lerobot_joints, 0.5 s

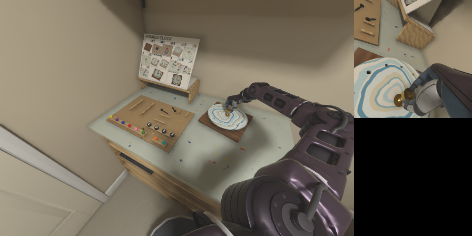R joints 102 96 -110 76 97 -46 -10, 393 -602 89, -1 0 -100, 97 -22 -1, 11, tips 13 23 104, 13 55 105, 6 38 52, -9 36 47, -18 35 42. Torso joints 604. Base. Head -34 44. Camera 118 -50 530, 60 -40 -69, -56 -83 0
{"j1.pos": 101.9, "j2.pos": 96.3, "j3.pos": -109.6, "j4.pos": 75.6, "j5.pos": 96.6, "j6.pos": -46.0, "j7.pos": -10.4, "grip.pos": 13, "thumb_x.pos": 12.9, "thumb_y.pos": 23.5, "thumb_z.pos": 104.3, "index_x.pos": 12.9, "index_y.pos": 55.1, "index_z.pos": 105.4, "middle_x.pos": 5.6, "middle_y.pos": 38.3, "middle_z.pos": 52.4, "ring_x.pos": -8.9, "ring_y.pos": 36.0, "ring_z.pos": 46.8, "little_x.pos": -18.4, "little_y.pos": 35.3, "little_z.pos": 42.3, "t1.pos": 604.4, "forward.pos": 0.0, "left.pos": 0.0, "turn_left.pos": 0.0, "pan.pos": -33.9, "tilt.pos": 43.6}

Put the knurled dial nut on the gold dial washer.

{"j1.pos": 100.3, "j2.pos": 95.9, "j3.pos": -111.6, "j4.pos": 75.1, "j5.pos": 98.5, "j6.pos": -42.6, "j7.pos": -11.4, "grip.pos": 0, "thumb_x.pos": 13.7, "thumb_y.pos": 36.0, "thumb_z.pos": 100.5, "index_x.pos": 14.7, "index_y.pos": 42.7, "index_z.pos": 101.6, "middle_x.pos": 5.7, "middle_y.pos": 38.3, "middle_z.pos": 52.3, "ring_x.pos": -8.6, "ring_y.pos": 35.8, "ring_z.pos": 46.7, "little_x.pos": -18.1, "little_y.pos": 35.3, "little_z.pos": 42.3, "t1.pos": 604.4, "forward.pos": -0.1, "left.pos": -0.1, "turn_left.pos": 0.0, "pan.pos": -33.8, "tilt.pos": 43.6}
